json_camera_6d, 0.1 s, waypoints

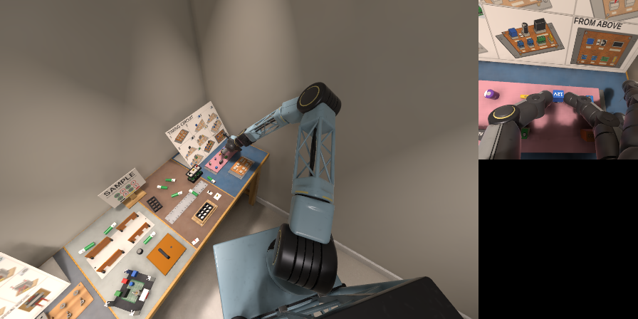R -103 -81 1228, -51 17 84, 55 -68 48, 16, tips 0 -21 176, 30 107 170, 0 19 179, -30 107 170. Base. Camera 925, 0 -64 -77
{"arm": {"position": [-0.103, -0.081, 1.228], "rotation": [-0.658, -0.710, -0.253, 0.553, -0.683, 0.478], "gripper": 0.016, "thumb": [0.000, -0.021, 0.176], "index": [0.030, 0.107, 0.170], "middle": [0.000, 0.019, 0.179], "ring": [-0.030, 0.107, 0.170]}, "base": [0.000, 0.000, 0.000]}

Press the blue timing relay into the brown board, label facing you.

{"arm": {"position": [-0.103, -0.081, 1.228], "rotation": [-0.661, -0.708, -0.250, 0.551, -0.684, 0.478], "gripper": 0.019, "thumb": [0.000, -0.023, 0.176], "index": [0.030, 0.106, 0.170], "middle": [0.000, 0.020, 0.179], "ring": [-0.030, 0.106, 0.171]}, "base": [0.000, 0.000, 0.000]}
